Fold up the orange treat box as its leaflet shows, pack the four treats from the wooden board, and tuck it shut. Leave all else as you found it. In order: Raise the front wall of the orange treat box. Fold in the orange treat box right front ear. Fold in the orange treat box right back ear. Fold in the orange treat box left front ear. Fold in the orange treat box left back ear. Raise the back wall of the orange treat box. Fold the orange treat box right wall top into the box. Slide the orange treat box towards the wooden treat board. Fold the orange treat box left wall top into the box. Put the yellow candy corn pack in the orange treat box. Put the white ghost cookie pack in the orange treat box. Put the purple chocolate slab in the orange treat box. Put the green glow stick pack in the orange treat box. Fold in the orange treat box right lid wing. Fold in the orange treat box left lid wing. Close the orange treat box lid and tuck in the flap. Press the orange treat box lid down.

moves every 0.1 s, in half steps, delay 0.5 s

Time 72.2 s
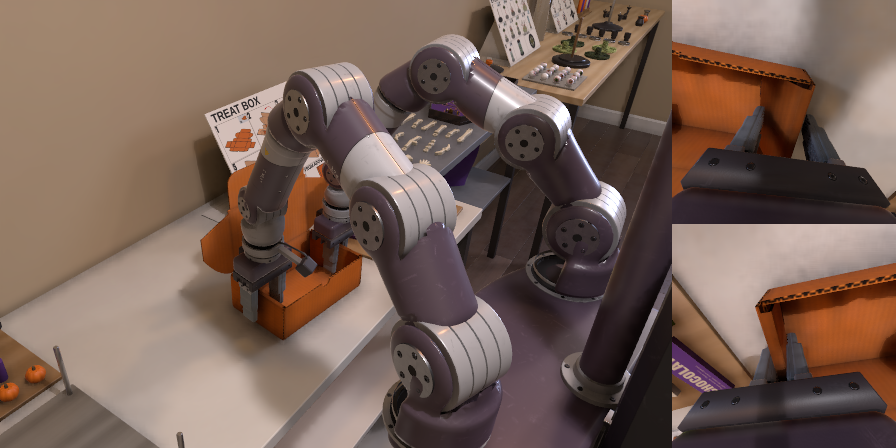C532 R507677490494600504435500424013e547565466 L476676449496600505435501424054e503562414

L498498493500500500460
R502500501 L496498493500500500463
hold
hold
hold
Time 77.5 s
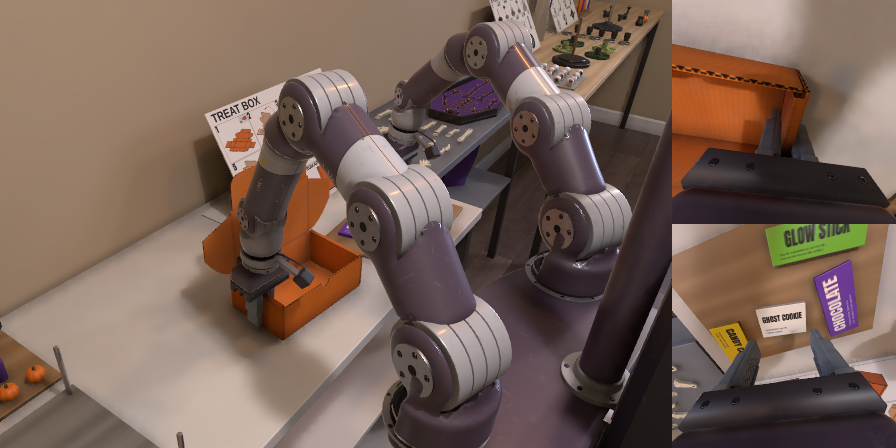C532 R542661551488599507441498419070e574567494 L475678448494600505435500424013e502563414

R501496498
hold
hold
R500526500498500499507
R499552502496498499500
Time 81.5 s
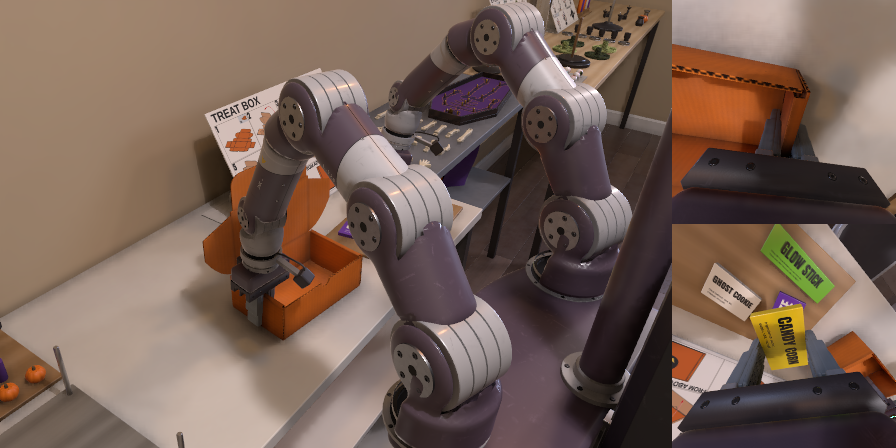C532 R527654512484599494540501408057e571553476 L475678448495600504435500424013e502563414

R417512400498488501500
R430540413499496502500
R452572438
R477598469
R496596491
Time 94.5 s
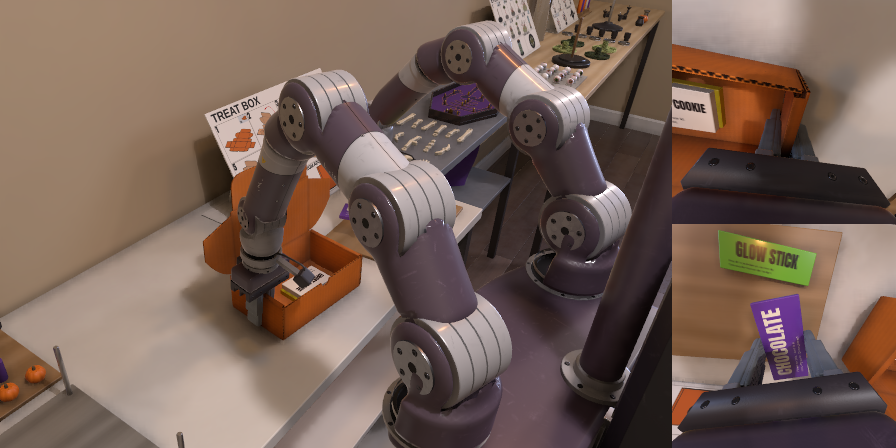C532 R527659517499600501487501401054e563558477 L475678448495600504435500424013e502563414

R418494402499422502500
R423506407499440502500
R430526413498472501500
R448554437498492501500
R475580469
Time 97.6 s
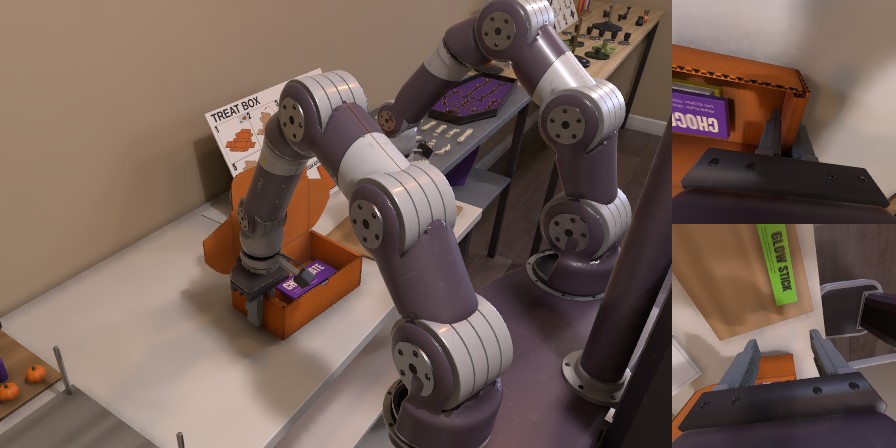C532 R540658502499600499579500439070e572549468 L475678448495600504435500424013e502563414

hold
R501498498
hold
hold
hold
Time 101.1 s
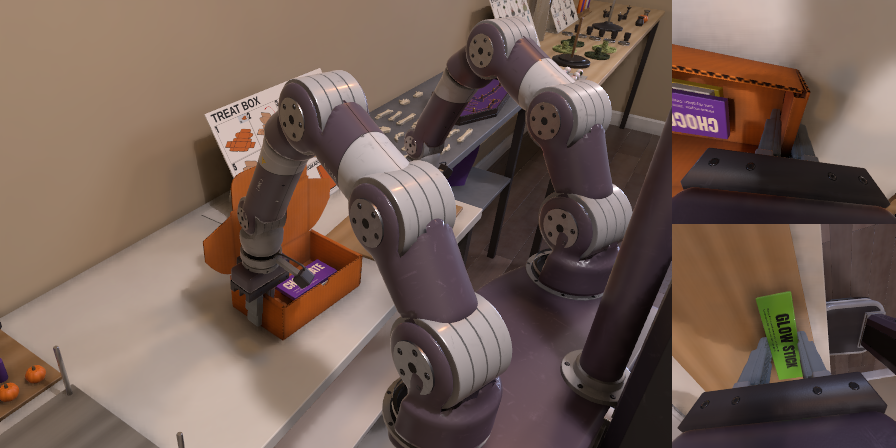C532 R550666514499600500580501440038e574556479 L475678448495600504435500424013e502563414

R395486421498504501500
R389492427498506501500
R386494429498506501500
R386498429
R388506431
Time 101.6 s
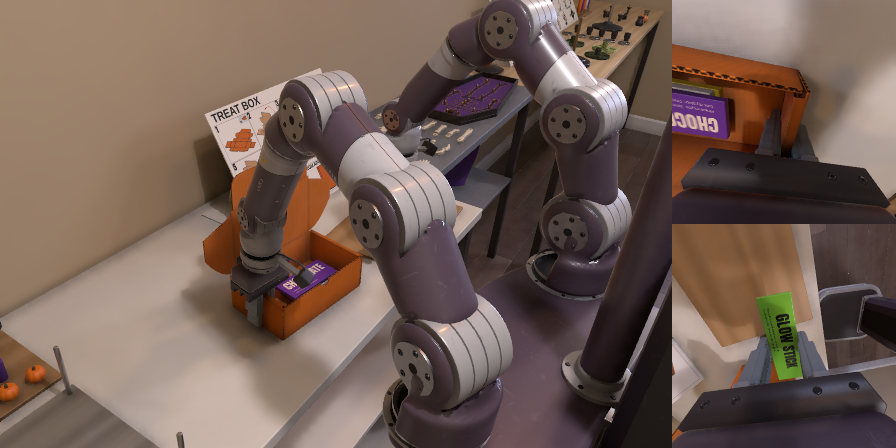C532 R529654493501600501578500437038e569547463 L475678448495600504435500424013e502563414

R409532443
R449570466
R479582486
R495566495
R501538498
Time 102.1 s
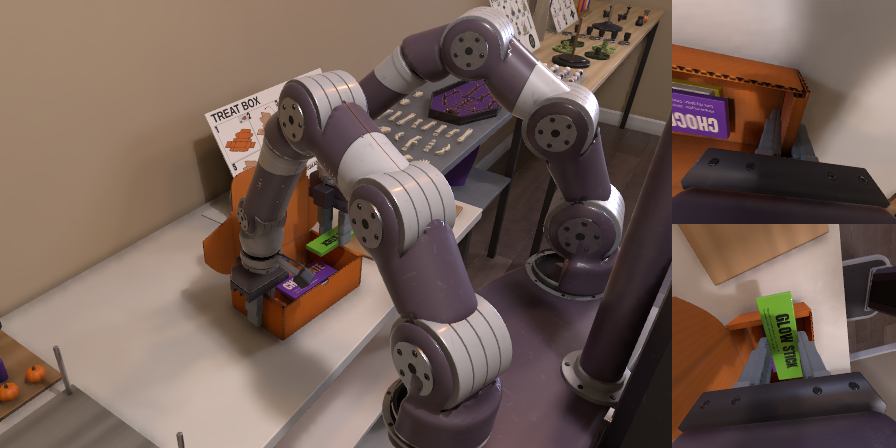C532 R499654476501600500576499435038e552555455 L475678448495600504435500424013e502563414

R502514499
hold
hold
hold
hold
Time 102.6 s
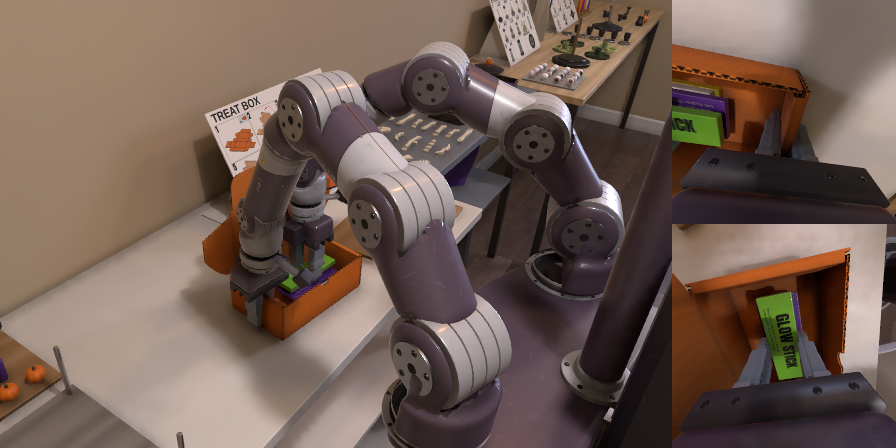C532 R494670473500600500576500435038e543566456 L475678448495600504435500424013e502563414

hold
R502500501
hold
hold
hold
R502498499500500500516
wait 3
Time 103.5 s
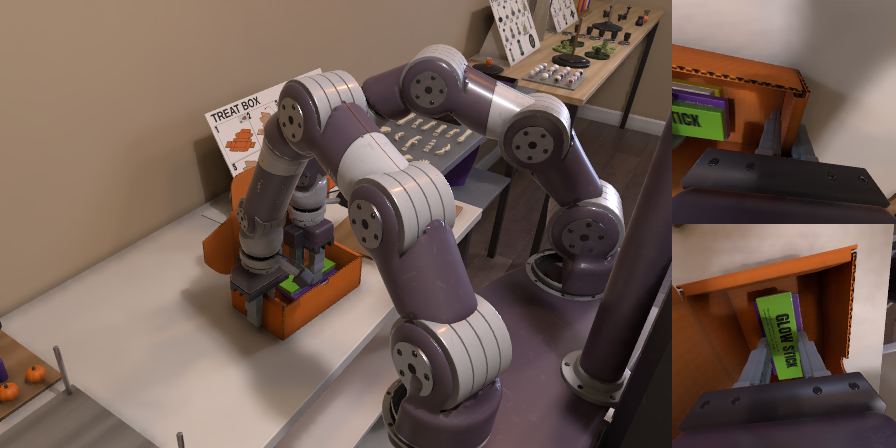C532 R494671473500600500576500435038e542566456 L475678448495600504435500424013e502563414

R504468501
R506412502
R521392516498508501500
R545420541493522504500
R559456559484542506500
R559480559475562510500
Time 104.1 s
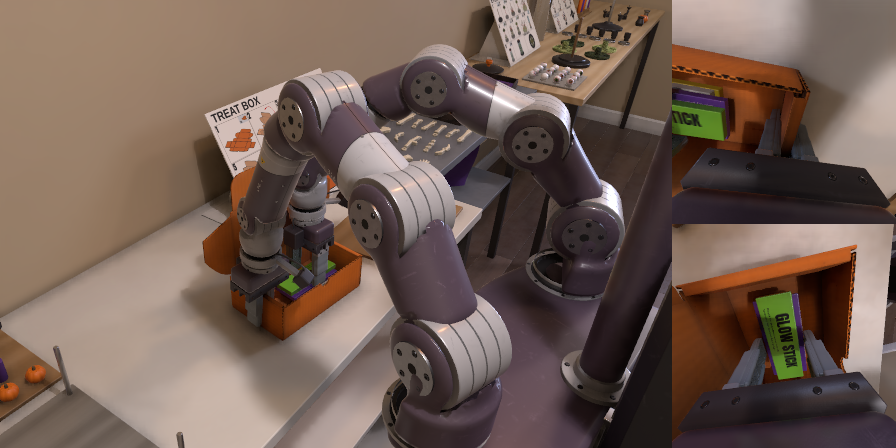C532 R494668473500600500576500435054e543565456 L475678448495600504434500424013e502563414

R556492554472574513500
R555494552472578513500
R552492553470578513500
R553494551470578513500
R548494554472578513500
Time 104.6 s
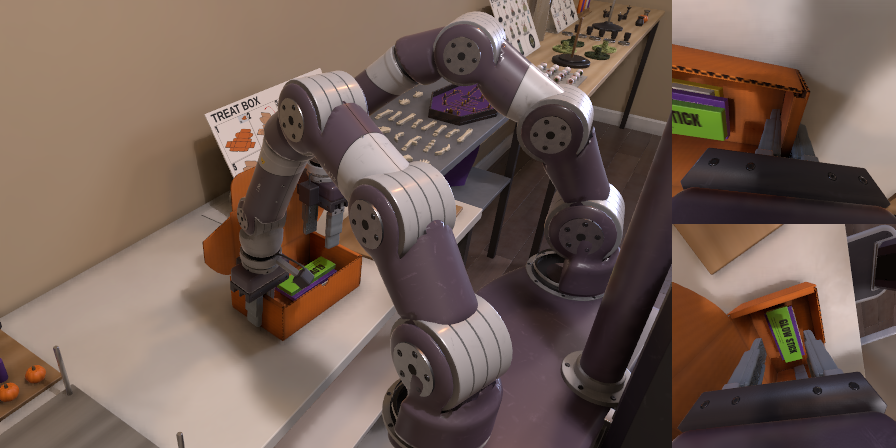C532 R505651484492599490553495416054e558553461 L475678448495600504434500424013e502563414

R543492557472578513500
R524490560472576513500
R498488564472576513500
R487490550479560511500
R491494525490530506500
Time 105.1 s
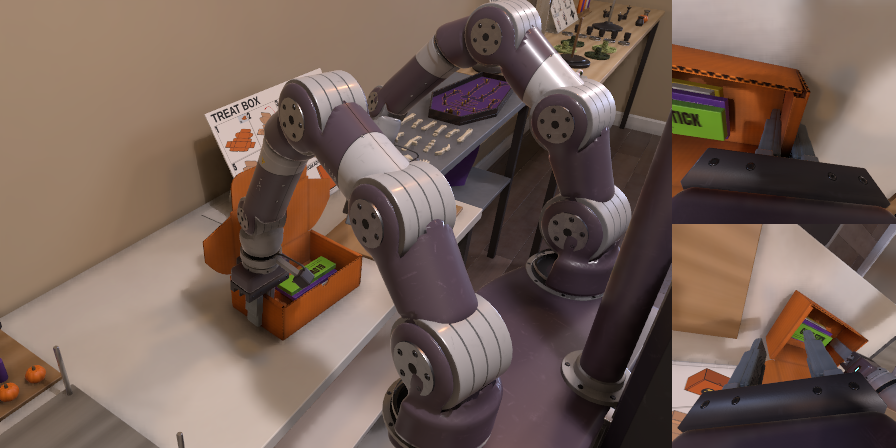C532 R519650498466591478486471405054e572551471 L475678448495600504435500424013e502563414

hold
hold
hold
hold
hold
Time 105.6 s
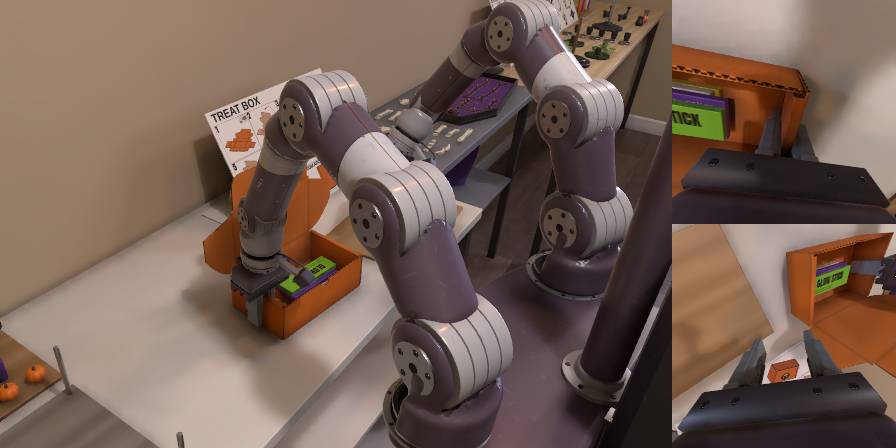C532 R521648512446582484444450434054e577552478 L475678448495600504434500424013e502563414

R499498496
hold
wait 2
R476500514497500503460
R451502530495500505460
R441504536495500505460
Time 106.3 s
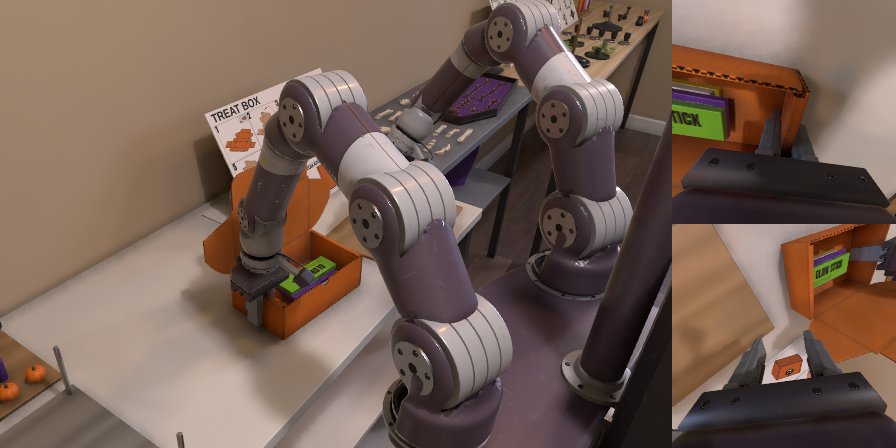C532 R520648512445582484443450435054e577552477 L475678448495600504435500424013e502563414

R439502536495502505479
R441500536494502507500
R446500533496500507500
R466500520
R485498502
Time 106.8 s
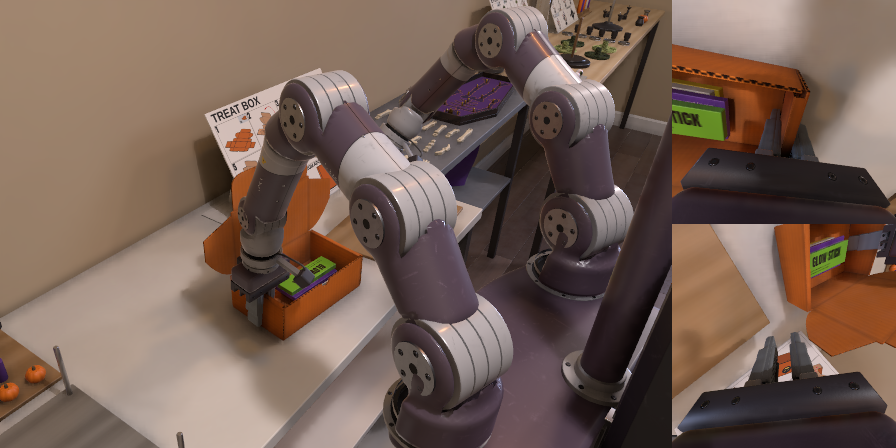C532 R512648517444581482445447436012e573558482 L475678448495600504434500425013e502563414

R486496476499502502500
R479496455
R477498446
R487498447
R512496454
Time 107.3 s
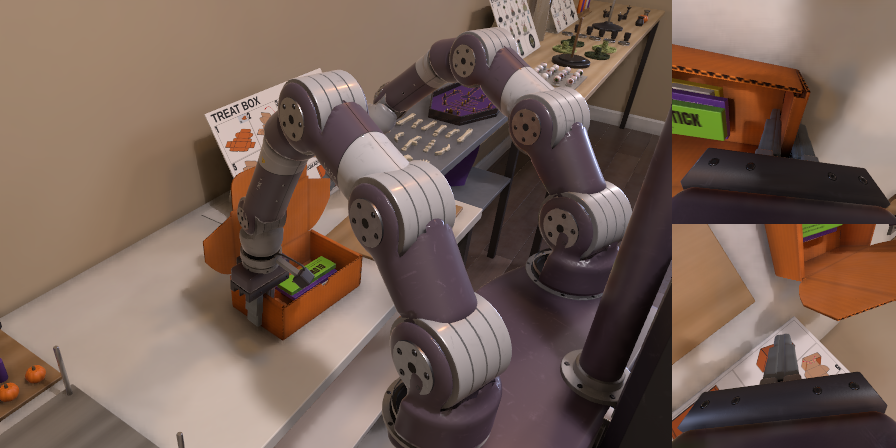C532 R501649524441578479446443438000e567566488 L475678448495600504434500425013e502563414

R537496460502500499500
R548500461507500496500
R542502457511500490500e514462469 Le500502500
R529502452517498484500
R518500449521496475500
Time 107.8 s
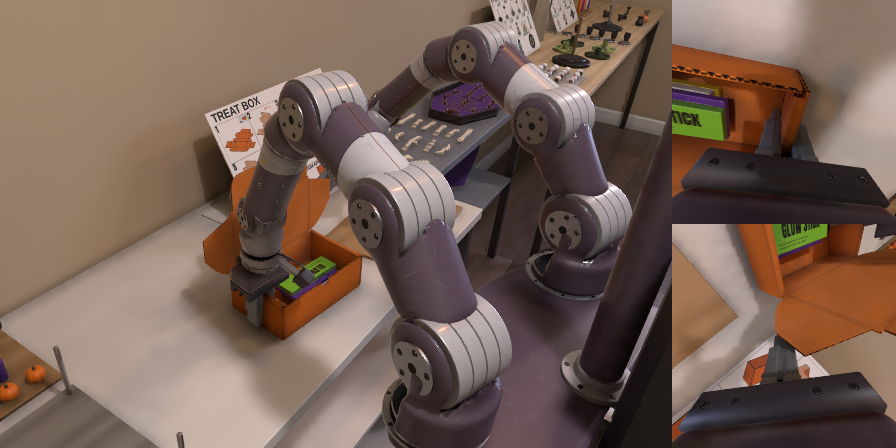C532 R498649512440578479446442439000e566561481 L475678448495600504434500425013e502563414

R503498443520496470500
R487494441520496470500
R471492447523498477500
R460492456524500486500
R451492465524502494500
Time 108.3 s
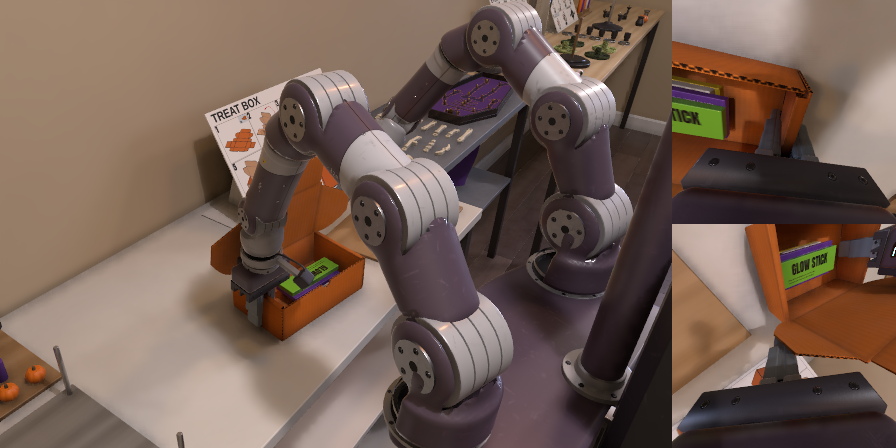C532 R507649499453588491439460431000e569551470 L475678448495600505434500425014e502563413

R441494474523502498500
R438496492523500500500
R441500505518500501500
R461500506512500501500
hold
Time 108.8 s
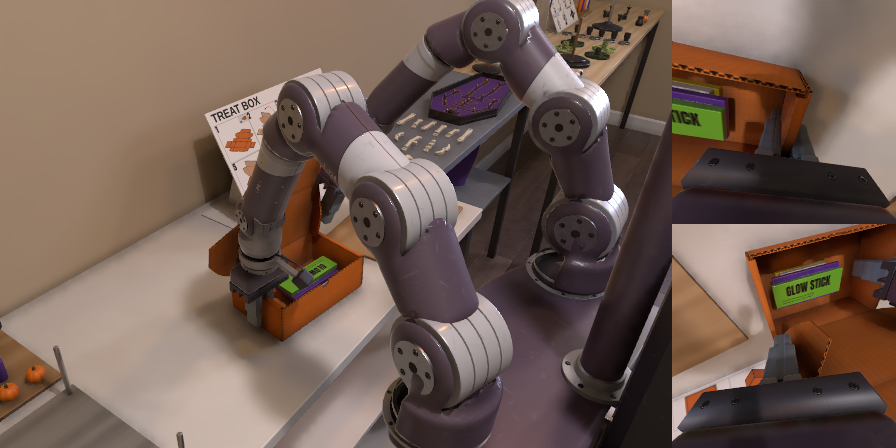C532 R499648489466594509435484426000e562547458 L475678448495600505435500424014e502564413

hold
hold
hold
R535500476484498490500
R570502452469496477500
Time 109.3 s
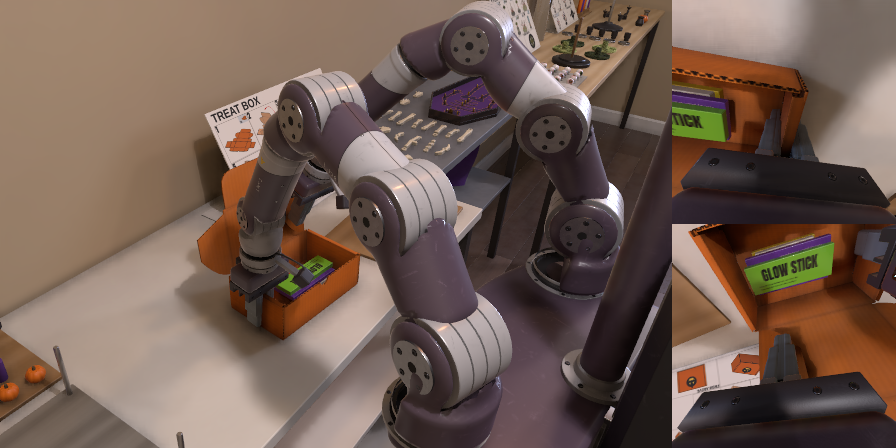C532 R488648489468592522434495425000e555550455 L475678448495600504435500424014e502564414

R584502441463496474500
R580502447465492476500
R570502471479468492500
R558502499493442511500
R552500514501430519500
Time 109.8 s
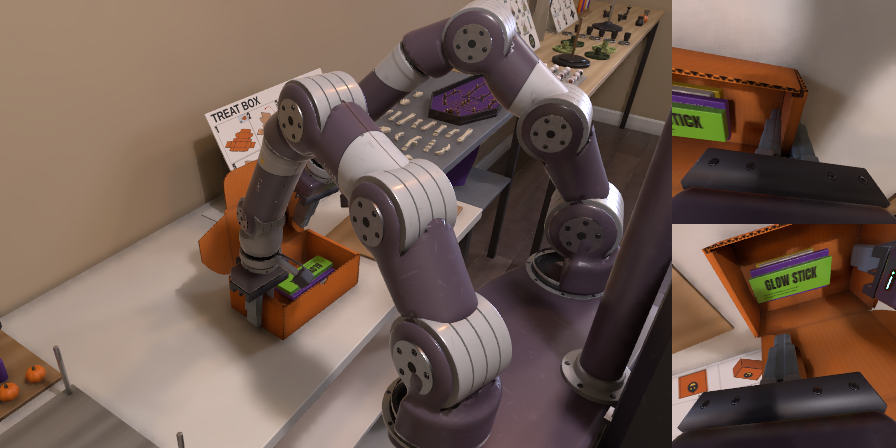C532 R497649482476597508435491425000e557548455 L475678448495600504435500424014e502564414

R548500521505428520500
R543502526507428520500
R535502532505428522500
R527506538505428522500
R517512539507428522500
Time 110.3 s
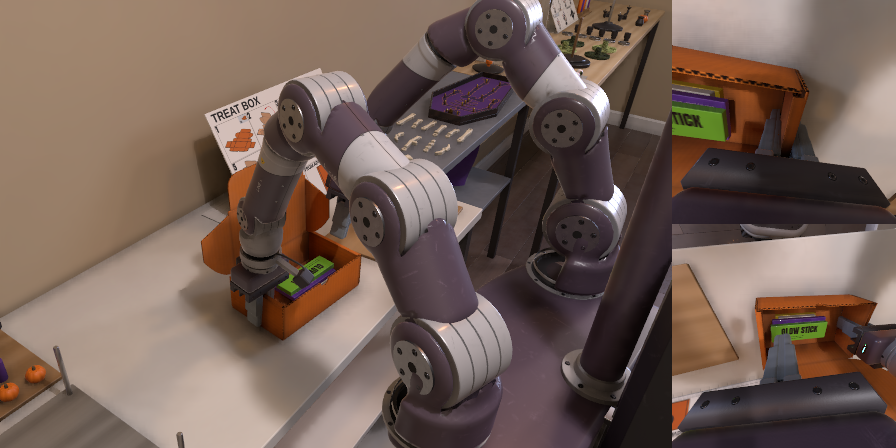C532 R512649479477597490466482408000e566544458 L475678448495600504435500424014e502564414

R494518530507428522500
R474526514507430522500
R456532503507440520500
R453530498506452516500
R470518496504472509500
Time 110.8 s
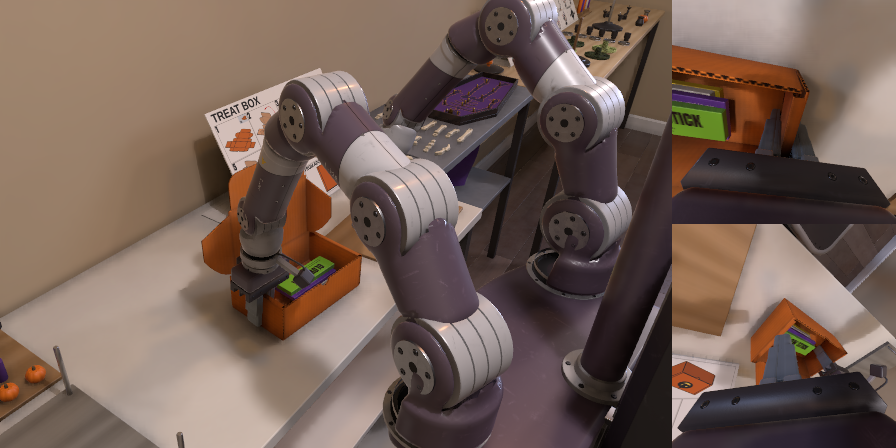C532 R520651488468592476534488407000e571548467 L475678448495600504435500424013e502564414

hold
R499498496
hold
R501498498500500500540 L501498498500500500517
R500498500500500500540
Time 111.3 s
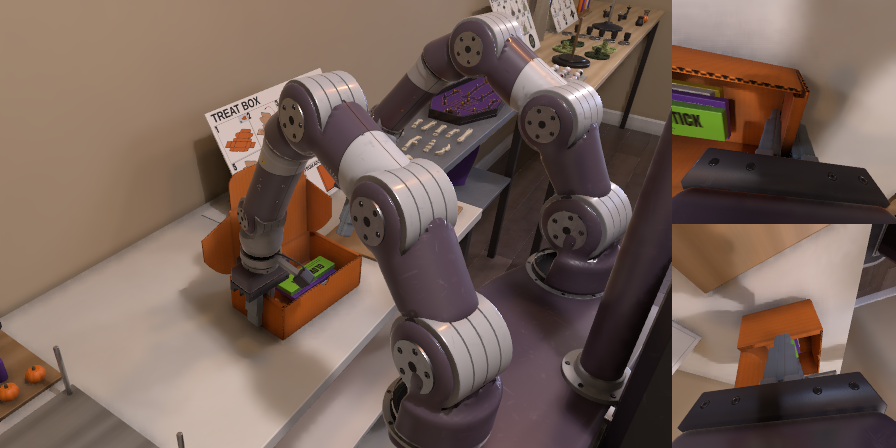C532 R510658490469588464575500434000e563558476 L475678448495600504435500424013e502563414

R500498500500500500540
R501498498500500500530
hold
hold
hold
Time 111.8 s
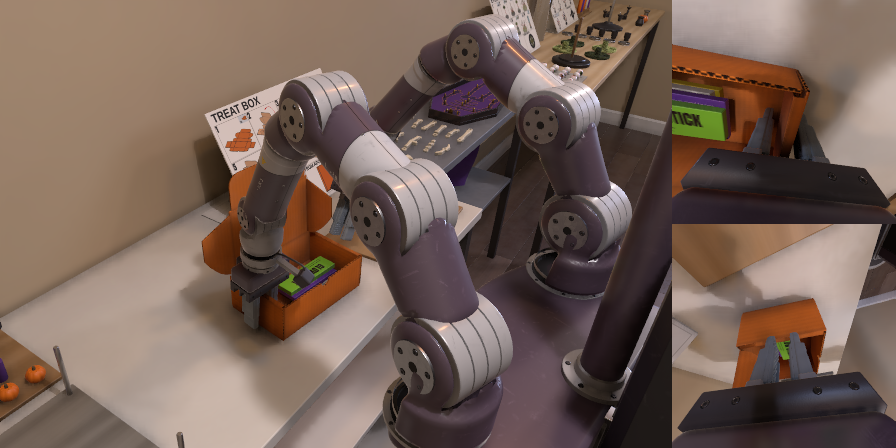C532 R510658490469588464575500434040e563559476 L475678448495600504435500424030e502563414

hold
R502500499
R501506498
R499512498 L502492499
R497514497 L502456499
R499516498 L503416497
R499514498502498501500 L506396493
R499514498 L503400488502500499500
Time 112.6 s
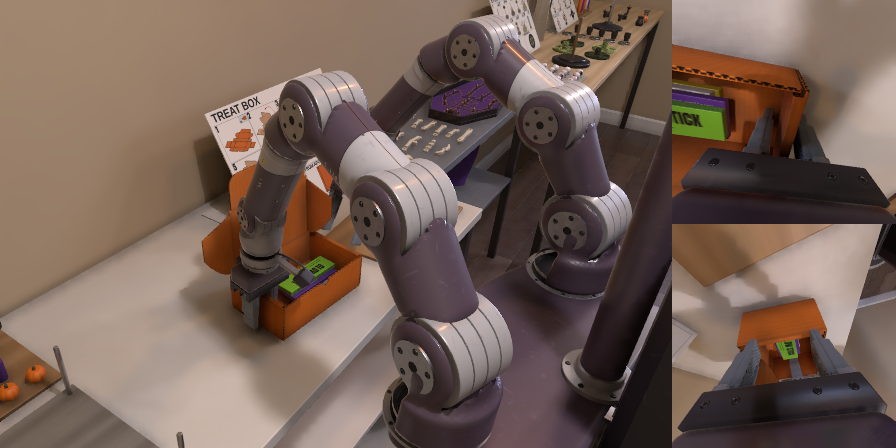C532 R510659490469588464575500434070e562559476 L475678448495600504435500424030e502563414

L484422467516498494500
L465448443532496490500
L450470429543496486500
L442482429547494486500
L427484456551494487500
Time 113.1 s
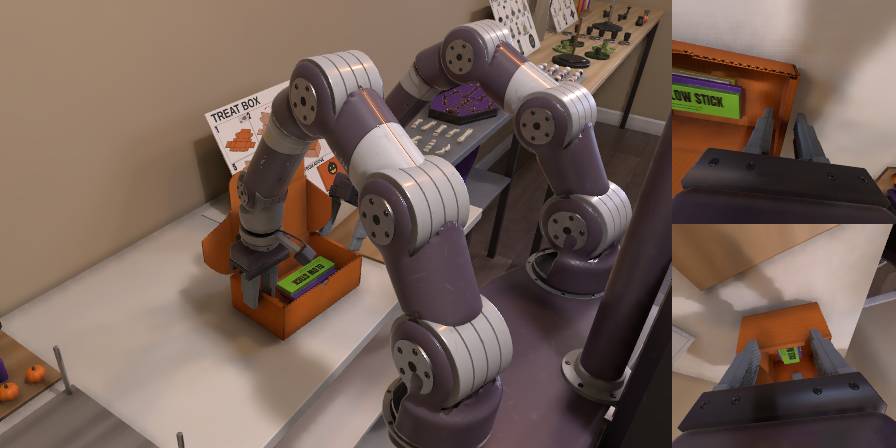C532 R509662490469588464576500435070e561561477 L475661447494600505435500424030e508551405

L419484487549494488500
L444488502531496494500
L481494503513498499500
hold
L503500503500500500500
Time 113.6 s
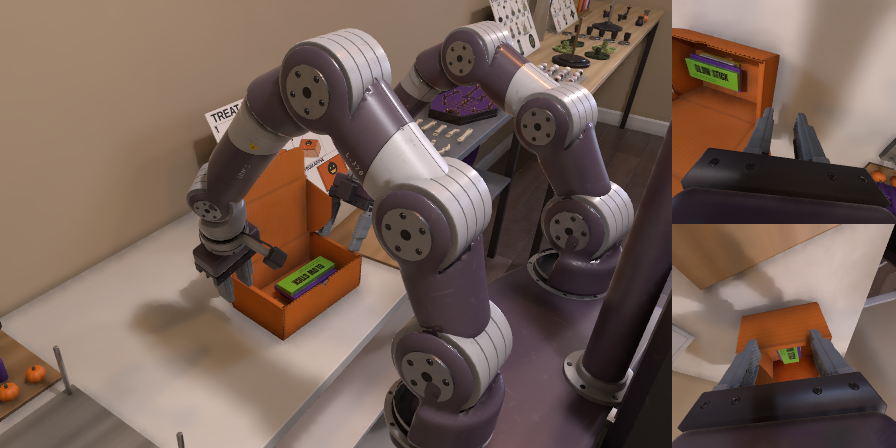C532 R509662490469588464576500435070e561562477 L462649432505590544441538429030e500547385

hold
hold
R501516498
R501518498
hold
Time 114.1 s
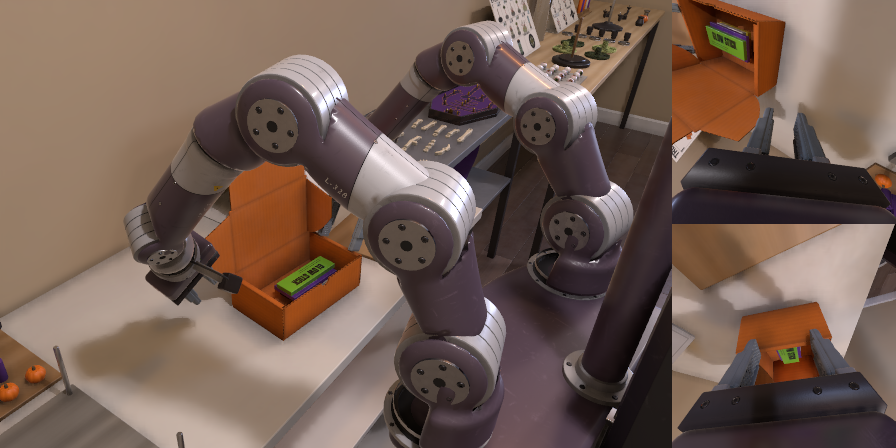C532 R509662490469588464576500435070e561561477 L455648432507582556444550434030e495550382

hold
L479502524502500499497
L459502547505500495497
L450504557505500495497
L450504555505500495500
L450504555507500496497
L453502552507500496500
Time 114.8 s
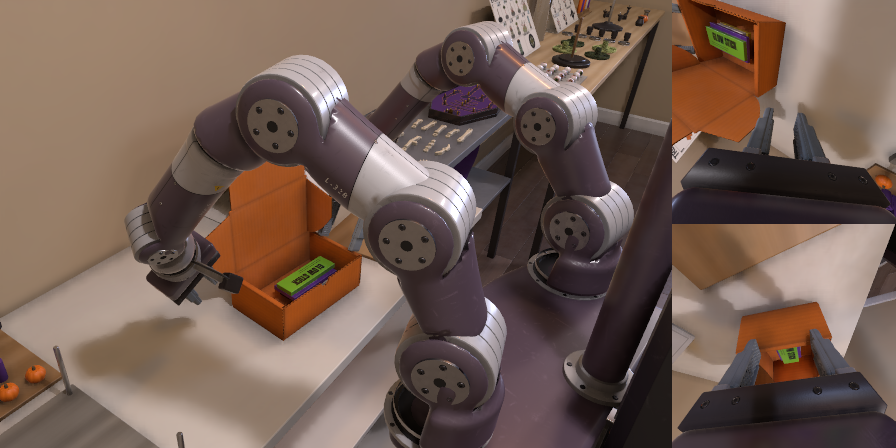C532 R509662490468588464576500435070e561562477 L452648435508582557444551435027e493552383

L471502534504498499497
L494500515502498501500
L520496520502500501497
L537496531
L545500533499500502497
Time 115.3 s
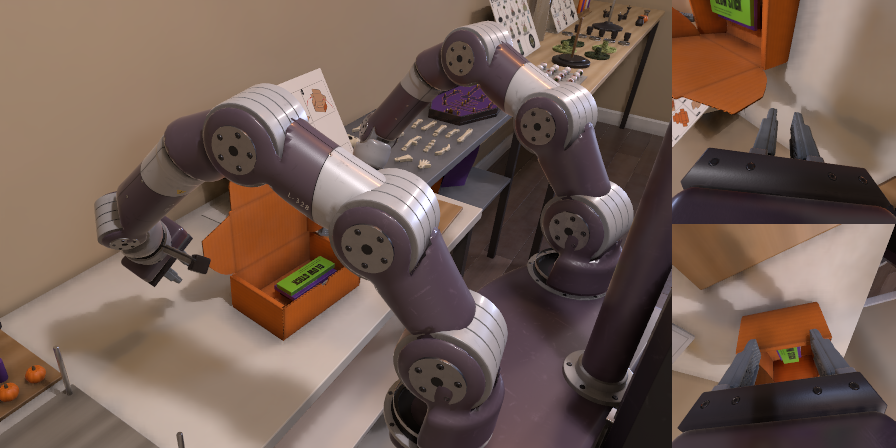C532 R509662490469588464576500435070e561562477 L440650449513578561447557437018e483563390

L547500525
L547498496500500500497
L543498470500500500500
L543500462495498505497
L548502467489498510500
